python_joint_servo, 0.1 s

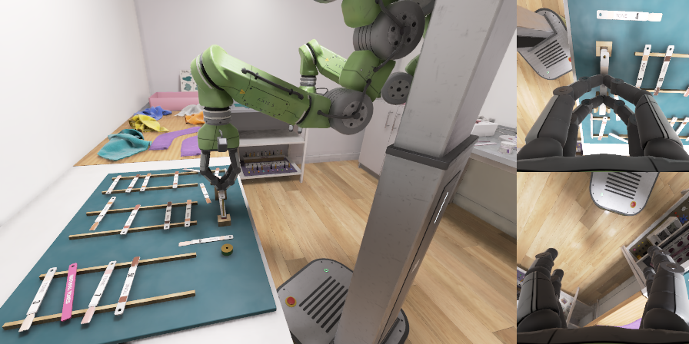R joints -26 -48 78 85 116 153 36, 332 -71 136, 0 0 -100, -28 96 0, 126, tips 18 -74 147, 18 74 147, -18 74 147, -18 -74 147. L joints 59 -49 59 103 121 146 -55, 199 398 94, 0 0 -100, 46 89 0, 0, tips 18 6 146, 18 -6 146, -18 -6 147, -18 8 147. Torso joints 748. Base. Camera -244 660 370, 68 -59 -44, -65 -76 2
right.servo_j([-0.462, -0.843, 1.360, 1.481, 2.027, 2.664, 0.632])
right.gripper.move(0.126)
right.move_thumb(0.018, -0.074, 0.147)
right.move_index(0.018, 0.074, 0.147)
right.move_middle(-0.018, 0.074, 0.147)
right.move_ring(-0.018, -0.074, 0.147)
left.servo_j([1.033, -0.860, 1.026, 1.792, 2.113, 2.555, -0.968])
left.gripper.move(0.000)
left.move_thumb(0.018, 0.006, 0.146)
left.move_index(0.018, -0.006, 0.146)
left.move_middle(-0.018, -0.006, 0.147)
left.move_ring(-0.018, 0.008, 0.147)
torso.move(0.748)
base.move(0.000, 0.000, 0.000)

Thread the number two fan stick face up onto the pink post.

left.servo_j([1.032, -0.850, 1.000, 1.798, 2.128, 2.536, -0.952])
left.move_thumb(0.018, -0.007, 0.140)
left.move_index(0.018, 0.011, 0.137)
left.move_middle(-0.018, 0.011, 0.137)
left.move_ring(-0.018, -0.010, 0.137)
